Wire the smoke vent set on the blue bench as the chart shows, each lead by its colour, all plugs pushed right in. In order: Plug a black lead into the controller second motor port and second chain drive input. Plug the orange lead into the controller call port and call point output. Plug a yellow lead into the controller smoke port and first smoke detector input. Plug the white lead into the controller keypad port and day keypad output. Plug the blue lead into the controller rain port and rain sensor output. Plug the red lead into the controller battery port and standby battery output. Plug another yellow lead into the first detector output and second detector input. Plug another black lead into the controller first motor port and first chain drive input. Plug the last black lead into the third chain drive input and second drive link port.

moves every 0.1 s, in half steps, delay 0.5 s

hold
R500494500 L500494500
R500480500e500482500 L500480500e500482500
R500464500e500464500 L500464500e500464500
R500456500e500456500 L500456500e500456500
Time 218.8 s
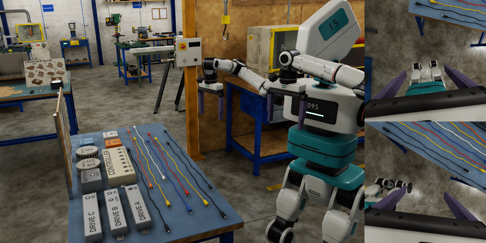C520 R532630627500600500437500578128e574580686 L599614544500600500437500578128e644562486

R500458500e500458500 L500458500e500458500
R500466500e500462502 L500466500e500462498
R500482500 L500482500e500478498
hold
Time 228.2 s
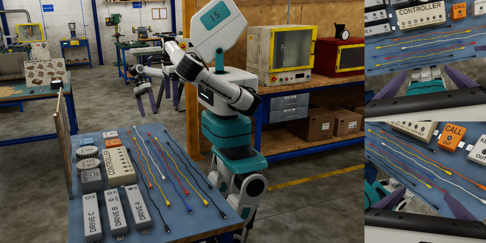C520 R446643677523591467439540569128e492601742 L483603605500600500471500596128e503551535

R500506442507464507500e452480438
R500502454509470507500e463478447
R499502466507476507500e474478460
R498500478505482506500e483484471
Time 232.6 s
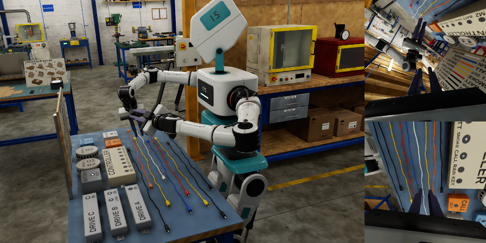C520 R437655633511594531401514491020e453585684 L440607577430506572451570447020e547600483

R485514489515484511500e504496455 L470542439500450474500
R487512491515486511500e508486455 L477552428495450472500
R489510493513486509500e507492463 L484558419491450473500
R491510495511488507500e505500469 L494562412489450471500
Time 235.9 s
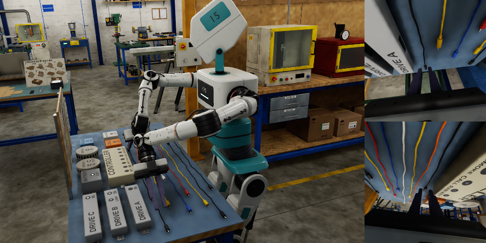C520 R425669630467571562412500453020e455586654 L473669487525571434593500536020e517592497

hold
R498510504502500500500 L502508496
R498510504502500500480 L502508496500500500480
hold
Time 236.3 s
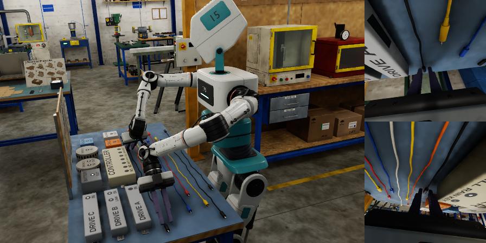C520 R419678641466571562412501452020e453589662 L479678475525570433594500535020e523595493

hold
hold
hold
hold
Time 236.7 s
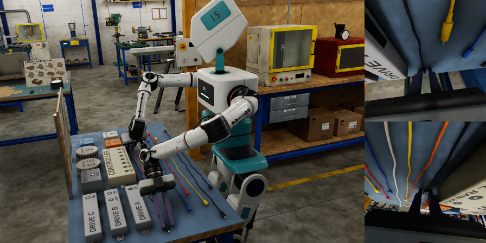C520 R419678642466571562413500451020e453589662 L479678474524570433594500535020e523596493

hold
hold
R498498502 L498496498
R498484500 L496482498502500500500
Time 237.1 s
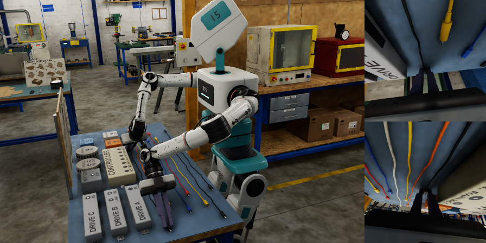C520 R419678642465570562413500451012e453589661 L479678474525570433594500535011e523596493

R500456496498500498500 L492454503
R503430490496502498500 L491430509504498502500
R504416480488504497500 L485416513511498507500
R504412474480506496500e507440531 L477412516517496510500e521454492
R505412465471510493500 L470412523526494516500
R506414457463512489500 L460416528534494519500
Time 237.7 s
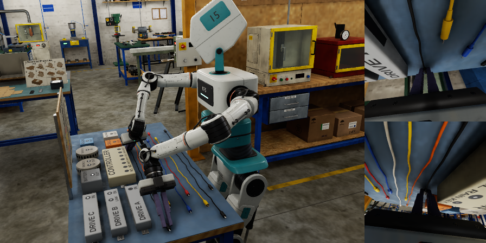C520 R418677642466571562413501451012e453588662 L478677474525571434594500535011e523595492

R507420447459512490500 L453422533536492521500
R508428439457512490500 L447428539538492522500
R508436433457512488500 L442436544538494522500
R509444429457514488500e506486520 L438446546538494522500
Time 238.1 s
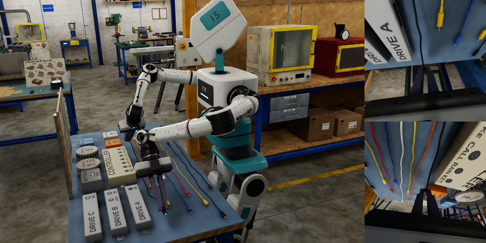C520 R419660638469577555412497453012e453577668 L475660477522577440593502536011e527587490

R509456425455514490500e504492516 L433458551538492524500
R509466421455512490500e500506518 L433468551538492524500
R511478421455512488500e496516516 L433480553538492524500
R511488421455512488500e494522519 L431490551538492524500
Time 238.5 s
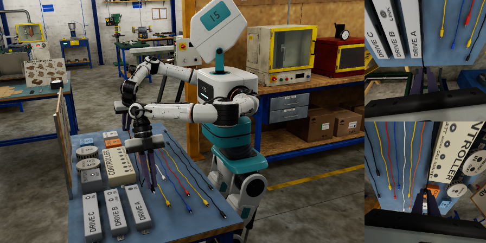C520 R421642626479592532407491463012e455569677 L465642484511593464590505543011e530580490

R509498421455512488500 L431500551538492524500
R509508421455514490500 L434510550538492524500
R509520425455514490500 L438524548540492524500e501534494
R509530429453512488500 L442534544540494524500
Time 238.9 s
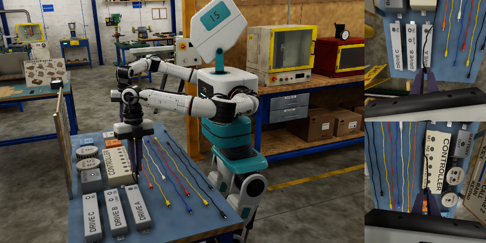C520 R423631610488599500403489476012e456568680 L451632495496600494587507549011e527579492

R508544435453512488500 L446546541538494524500
R506554441457512490500 L449556539536492523500
R507562451465510493500e500562520 L459566532530492519500
R507570463475506494500e501554510 L470574523521494514500e506536499
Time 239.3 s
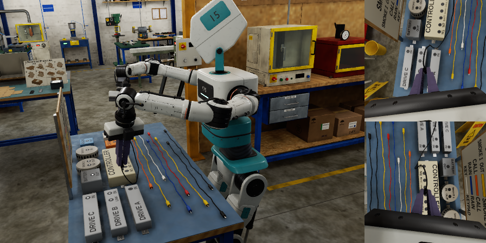C520 R424630592495595468401491490012e454575684 L436631507478595522582506556011e524583492

R506570475488502497500 L481572516511498507500e497542506
R503562486496502500500 L489564509e491544511
R501550494 L494556505500500500500e493528509
R500538498500500500500 L498540502
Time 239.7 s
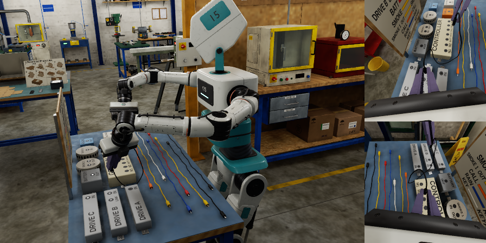C520 R426639577497579438400498501012e453589690 L424641517461579547579502562011e525594492

R500526500 L500526502
R500516500 L500516500
hold
hold
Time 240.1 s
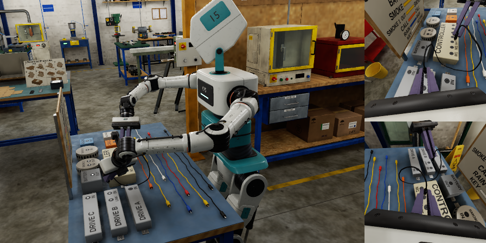C520 R427653571497571430400500505012e453598690 L419656521456572554577500564011e524604493

hold
hold
R502508500 L502508500
R502514498 L504516500
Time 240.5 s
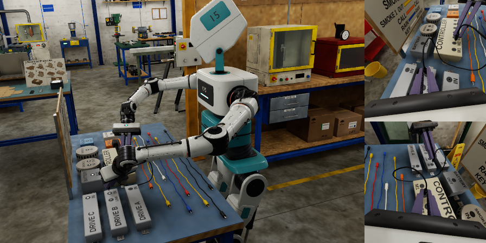C520 R427660571497571430400501505012e453602689 L418662521455572554577500564011e523607494

R500514498 L504516500
R500512500 L502512500
R500512502 L500512500
R502514502 L500514500
R502518502 L502518500
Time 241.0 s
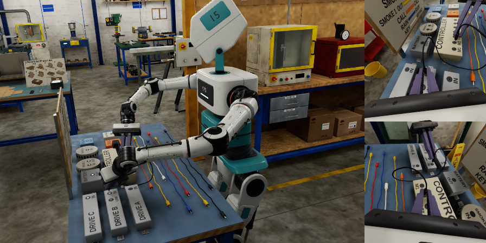C520 R427660571497571430400500505012e453602689 L419663521455572554577500564011e523607494

R502520502 L502520498
hold
hold
R502524502 L502524498
